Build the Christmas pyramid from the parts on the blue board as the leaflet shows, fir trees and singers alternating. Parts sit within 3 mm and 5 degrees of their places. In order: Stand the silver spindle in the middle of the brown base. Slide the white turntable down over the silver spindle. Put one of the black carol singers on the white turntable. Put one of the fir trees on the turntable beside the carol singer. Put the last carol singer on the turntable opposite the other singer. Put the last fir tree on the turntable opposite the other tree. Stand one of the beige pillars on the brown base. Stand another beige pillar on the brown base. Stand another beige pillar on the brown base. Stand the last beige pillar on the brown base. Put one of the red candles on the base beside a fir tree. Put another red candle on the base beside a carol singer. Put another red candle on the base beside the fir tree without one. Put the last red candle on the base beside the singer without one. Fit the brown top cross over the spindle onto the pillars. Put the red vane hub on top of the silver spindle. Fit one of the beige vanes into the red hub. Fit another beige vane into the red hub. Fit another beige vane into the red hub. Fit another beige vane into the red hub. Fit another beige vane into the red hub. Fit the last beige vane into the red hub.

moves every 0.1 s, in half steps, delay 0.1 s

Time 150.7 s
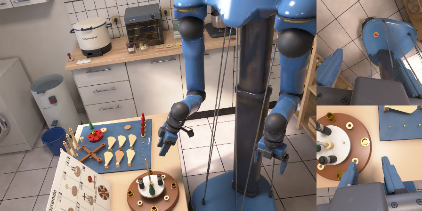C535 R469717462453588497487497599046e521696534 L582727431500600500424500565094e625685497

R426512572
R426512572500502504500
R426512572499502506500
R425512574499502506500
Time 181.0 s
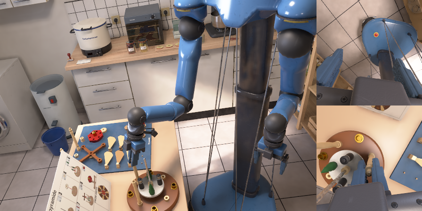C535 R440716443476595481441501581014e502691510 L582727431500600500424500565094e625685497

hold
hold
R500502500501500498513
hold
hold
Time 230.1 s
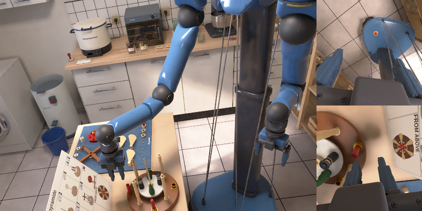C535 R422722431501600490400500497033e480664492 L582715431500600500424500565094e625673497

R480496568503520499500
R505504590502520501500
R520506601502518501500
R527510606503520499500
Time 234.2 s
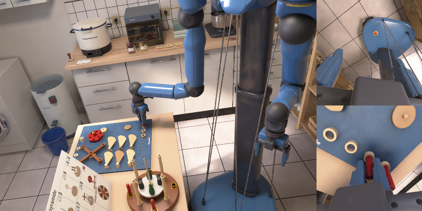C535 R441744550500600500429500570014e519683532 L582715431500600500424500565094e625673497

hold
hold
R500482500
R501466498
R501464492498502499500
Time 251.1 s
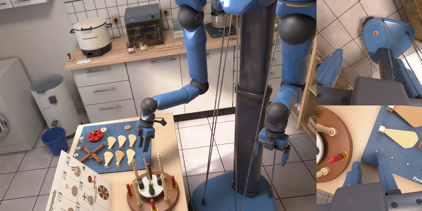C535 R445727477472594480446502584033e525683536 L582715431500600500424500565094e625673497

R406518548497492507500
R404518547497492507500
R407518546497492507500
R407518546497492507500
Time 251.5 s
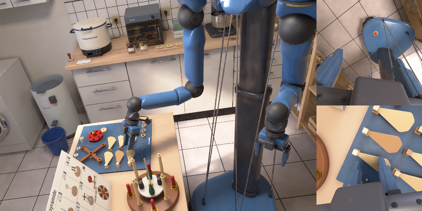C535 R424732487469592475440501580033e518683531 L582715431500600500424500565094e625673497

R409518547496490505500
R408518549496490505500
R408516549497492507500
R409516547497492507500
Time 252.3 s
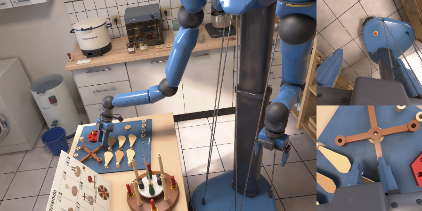C535 R385739507466587465429500571033e486677530 L582715431500600500424500565094e625673497

R480502511499498502500
R495498502
hold
hold
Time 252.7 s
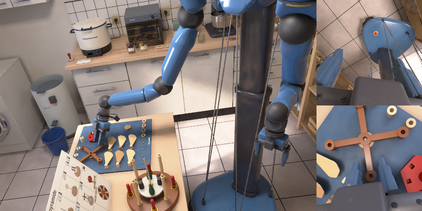C535 R381740510465587464428500570033e480674531 L582715431500600500424500565094e625673497

hold
hold
R498512495500502500500
R493522490
R491526487500502500500
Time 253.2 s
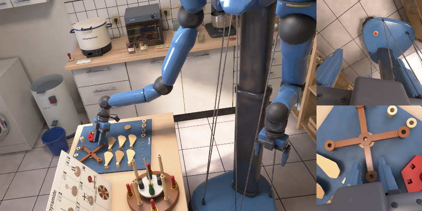C535 R381741509465587465429500570033e480674531 L582715431500600500424500565094e625673497

R489528486
R490526489
R491520491
R495512496
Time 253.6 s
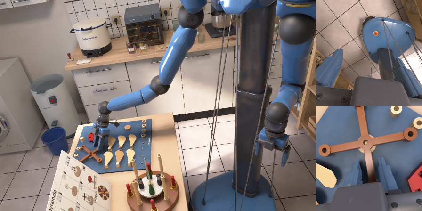C535 R379747506465587465429500571033e476672530 L582715431500600500424500565094e625673497

hold
hold
R502498501500500500468
hold
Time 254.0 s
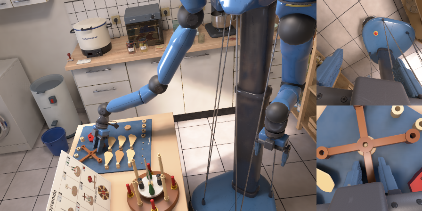C535 R378749506465587465429500571033e474671530 L582715431500600500424500565094e625673497

hold
hold
hold
hold
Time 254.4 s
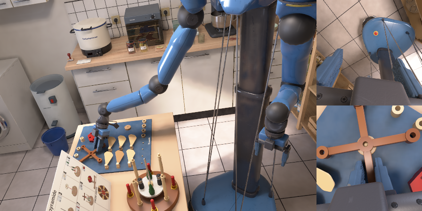C535 R378749506465587465429500571016e474671530 L582715431500600500424500565094e625673497

hold
hold
R501482498
R504466495
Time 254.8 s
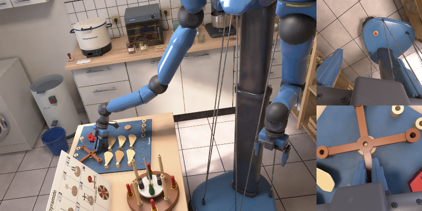C535 R378748506465587465429500571013e474671530 L582715431500600500424500565094e625673497

R517452488
R531444479500498500500
R548438467
R559436456
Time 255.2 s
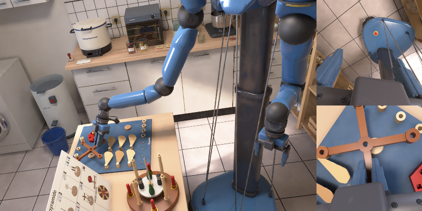C535 R383737502465587465429500570013e481675529 L582715431500600500424500565094e625673497

R562438455498498499500
R556444457498496499500
R543456467
R530470478
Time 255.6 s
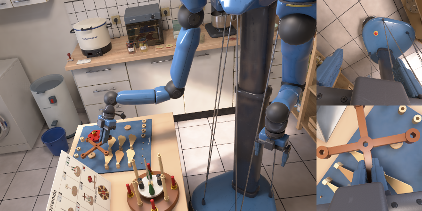C535 R396724493465587464428500569013e494679527 L582715431500600500424500565094e625673497

R514486489
hold
hold
R500500500
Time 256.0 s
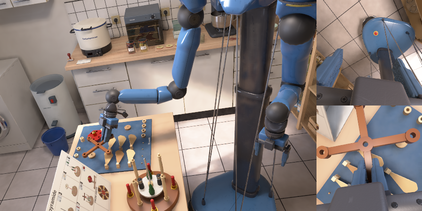C535 R399721491466587464428500569013e497680527 L582715431500600500424500565094e625673497

R503498499
R513488491
R526474481500498500500
R542456471
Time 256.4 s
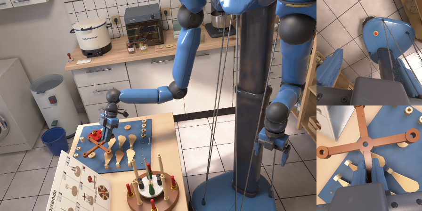C535 R401720489466587464428500569013e498680527 L582715431500600500424500565094e625673497

R556444459500498500500
R565438453500496500500
R568438452
R571442449
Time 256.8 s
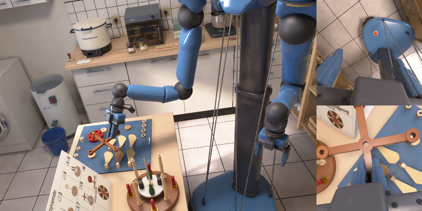C535 R413707480466587463426500568013e504682526 L582715431500600500424500565094e625673497

R572448447500496500500
R576454444
R579460441498496499500
R582468440
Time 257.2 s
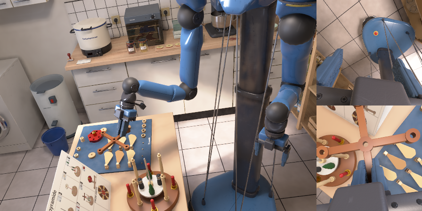C535 R430696468466587463425499566013e510683526 L582715431500600500424500565094e625673497

R582472440
R582472440500496500500
R582474440
R579476441
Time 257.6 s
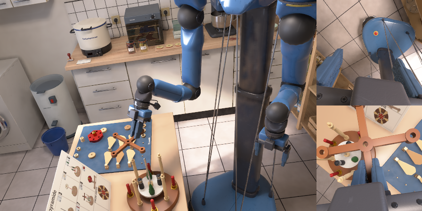C535 R448690455467587462424499565013e514683525 L582715431500600500424500565094e625673497

R574482443499498497500
R557498447499496497500
R535516452
R512528464
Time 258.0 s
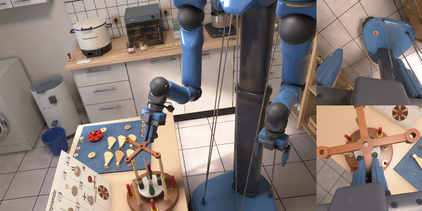C535 R463688443468587462423500563013e514683522 L582715431500600500424500565094e625673497

R497532477500498500500
R496520489
hold
hold
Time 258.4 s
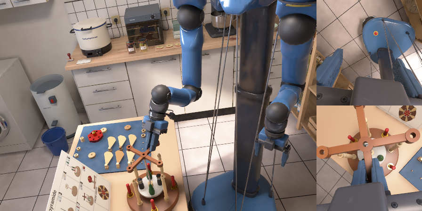C535 R463693438469587462422500563013e514683521 L582715431500600500424500565094e625673497

hold
R501508498
R501516498
R500518500
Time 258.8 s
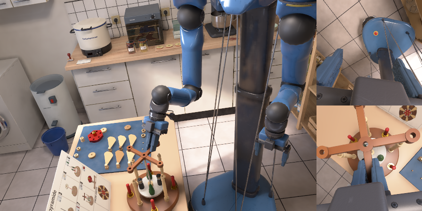C535 R463694438469587462422500563013e515683521 L582715431500600500424500565094e625673497

R500516500497498501500
R500508500
R501502503500500500500
hold
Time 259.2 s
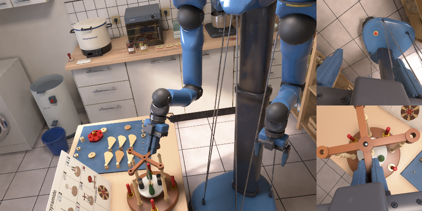C535 R463697438469586460422500562013e516683524 L582715431500600500424500565094e625673497

hold
R498516499
R498532499
R499538502
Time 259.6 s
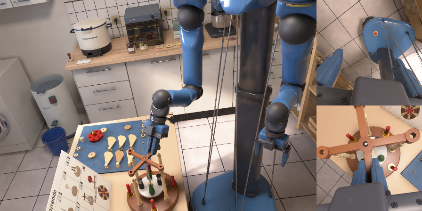C535 R463700438469587461422500562013e516683524 L582715431500600500424500565094e625673497

R499534502
R500530500
R500522500
R502518501
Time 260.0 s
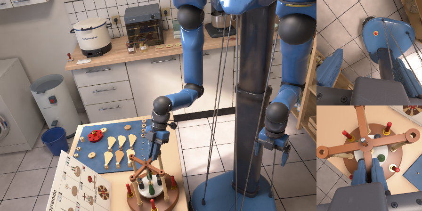C535 R463707438469587461422500562013e518683527 L582715431500600500424500565094e625673497

R500516500
R500510500
hold
hold
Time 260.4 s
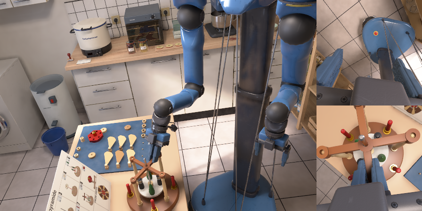C535 R463710438469587461422500562013e518683528 L582715431500600500424500565094e625673497

hold
R500502500500500500510
hold
hold
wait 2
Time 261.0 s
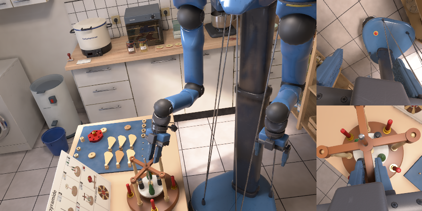C535 R463710438469587461422500562023e518683528 L582715431500600500424500565094e625673497

hold
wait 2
R506484507
R509470513
R511464518
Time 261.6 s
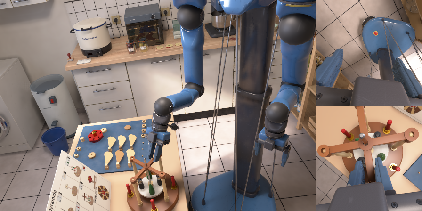C535 R464708439469587461422500562023e518683528 L582715431500600500424500565094e625673497

R505466522500500500519
R491478529500502500500
R472490538
R450496552503502499500
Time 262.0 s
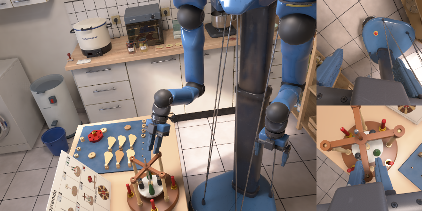C535 R463702445469586461422500563023e519683530 L582715431500600500424500565094e625673497

R436500565503504499500
R430504574500506500500
R426504576502506501500
R426502576503506499500
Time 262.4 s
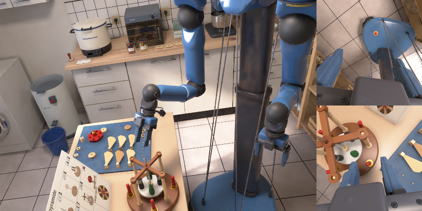C535 R449702460468587462424500565042e521683532 L582715431500600500424500565094e625673497

R427502575
R425502574502504501500
R424504576502506501500
R424508576502506501500
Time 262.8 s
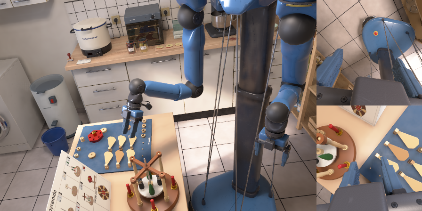C535 R432702477467587464426500568042e518683530 L582715431500600500424500565094e625673497

R427514575503506499500
R428520573503506499500
R428528573504506502500
R430534572502506501500
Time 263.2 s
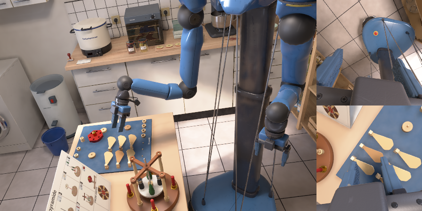C535 R416706494466588467429500571042e510683529 L582715431500600500424500565094e625673497

R434540569503506499500
R434544569
R432544568502506501500
R432544568502506501500
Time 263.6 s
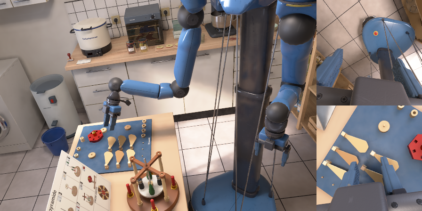C535 R401716509466589469432499573042e500681530 L582715431500600500424500565094e625673497

R433544566502506501500
R433544566502506501500
R435544567503506499500
R436542565
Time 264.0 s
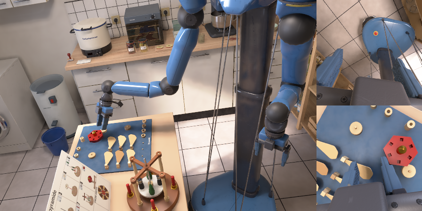C535 R386726524465589471435499576042e488677534 L582715431500600500424500565094e625673497

R440540561504504502500
R453530545504504502500
R469520530
R485510515500502500500
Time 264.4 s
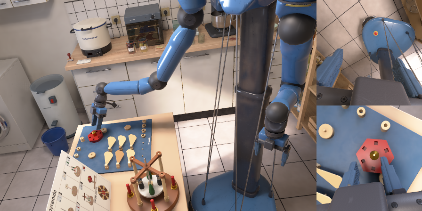C535 R374734537464589473437498577042e474671539 L582715431500600500424500565094e625673497

hold
hold
hold
hold
